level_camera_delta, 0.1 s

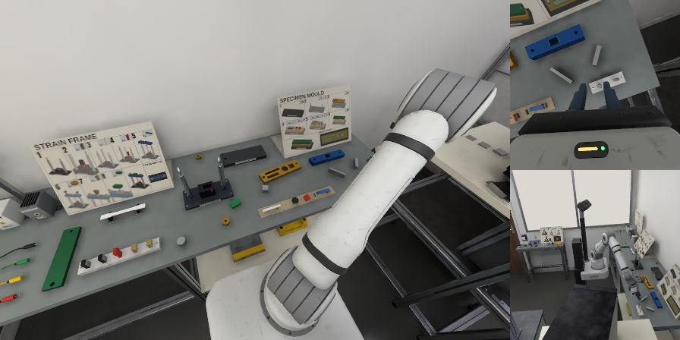R 507 600 588, -5 90 43, 100 1 8, 32. Base. Camera 734, 0 75 67, 100 0 0

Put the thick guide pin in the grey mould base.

R507514505501500500500 B500500500
